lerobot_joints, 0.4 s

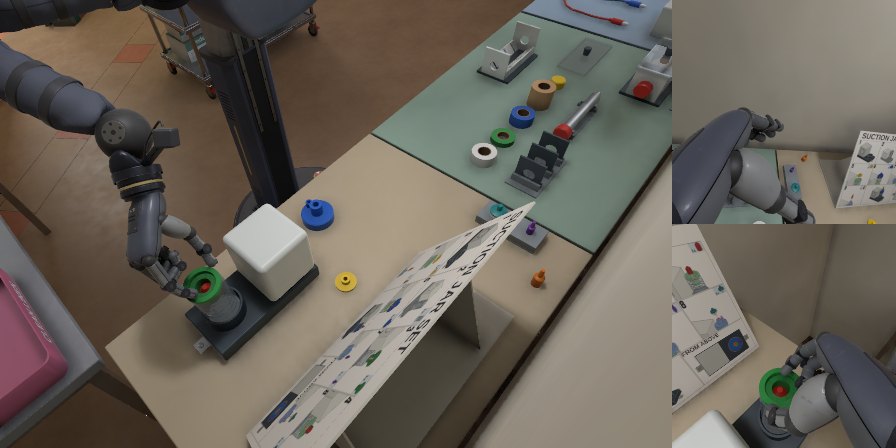R joints 63 109 -89 125 29 -46 133, 413 -532 155, 52 19 -83, 34 -94 -1, 24, tips 15 20 124, 15 74 125, 7 43 73, -9 40 63, -21 39 58. L joints 54 22 -15 103 57 -86 63, 606 97 376, 4 -81 -59, -100 -8 4, 96, tips 15 12 123, 21 -106 124, 4 -106 125, -13 -107 122, -28 -104 102. Torso joints 720. Camera 808 -628 683, -44 43 -79, 77 63 -9
{"right_j1.pos": 63.2, "right_j2.pos": 109.0, "right_j3.pos": -88.6, "right_j4.pos": 125.3, "right_j5.pos": 28.5, "right_j6.pos": -45.8, "right_j7.pos": 132.8, "right_grip.pos": 25, "right_thumb_x.pos": 15.2, "right_thumb_y.pos": 20.0, "right_thumb_z.pos": 124.2, "right_index_x.pos": 15.1, "right_index_y.pos": 74.3, "right_index_z.pos": 125.3, "right_middle_x.pos": 6.6, "right_middle_y.pos": 43.5, "right_middle_z.pos": 73.4, "right_ring_x.pos": -9.5, "right_ring_y.pos": 40.3, "right_ring_z.pos": 63.1, "right_little_x.pos": -21.1, "right_little_y.pos": 39.0, "right_little_z.pos": 58.5, "left_j1.pos": 53.8, "left_j2.pos": 22.1, "left_j3.pos": -14.6, "left_j4.pos": 102.6, "left_j5.pos": 56.7, "left_j6.pos": -85.9, "left_j7.pos": 62.6, "left_grip.pos": 100, "left_thumb_x.pos": 15.0, "left_thumb_y.pos": 12.0, "left_thumb_z.pos": 123.1, "left_index_x.pos": 21.1, "left_index_y.pos": -105.6, "left_index_z.pos": 124.2, "left_middle_x.pos": 4.0, "left_middle_y.pos": -106.2, "left_middle_z.pos": 125.3, "left_ring_x.pos": -12.6, "left_ring_y.pos": -106.9, "left_ring_z.pos": 121.5, "left_little_x.pos": -28.1, "left_little_y.pos": -104.4, "left_little_z.pos": 102.2, "t1.pos": 720.1}

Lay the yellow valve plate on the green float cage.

{"right_j1.pos": 62.8, "right_j2.pos": 109.1, "right_j3.pos": -83.8, "right_j4.pos": 126.2, "right_j5.pos": 34.8, "right_j6.pos": -49.0, "right_j7.pos": 127.9, "right_grip.pos": 24, "right_thumb_x.pos": 15.1, "right_thumb_y.pos": 20.9, "right_thumb_z.pos": 124.1, "right_index_x.pos": 15.0, "right_index_y.pos": 74.0, "right_index_z.pos": 125.3, "right_middle_x.pos": 6.6, "right_middle_y.pos": 43.9, "right_middle_z.pos": 74.5, "right_ring_x.pos": -9.5, "right_ring_y.pos": 40.3, "right_ring_z.pos": 65.1, "right_little_x.pos": -20.7, "right_little_y.pos": 38.9, "right_little_z.pos": 58.5, "left_j1.pos": 53.8, "left_j2.pos": 22.1, "left_j3.pos": -14.6, "left_j4.pos": 102.5, "left_j5.pos": 56.7, "left_j6.pos": -85.8, "left_j7.pos": 62.5, "left_grip.pos": 100, "left_thumb_x.pos": 15.0, "left_thumb_y.pos": 12.0, "left_thumb_z.pos": 123.1, "left_index_x.pos": 21.1, "left_index_y.pos": -105.6, "left_index_z.pos": 124.2, "left_middle_x.pos": 4.0, "left_middle_y.pos": -106.2, "left_middle_z.pos": 125.3, "left_ring_x.pos": -12.6, "left_ring_y.pos": -106.9, "left_ring_z.pos": 121.5, "left_little_x.pos": -28.1, "left_little_y.pos": -104.4, "left_little_z.pos": 102.2, "t1.pos": 720.0}
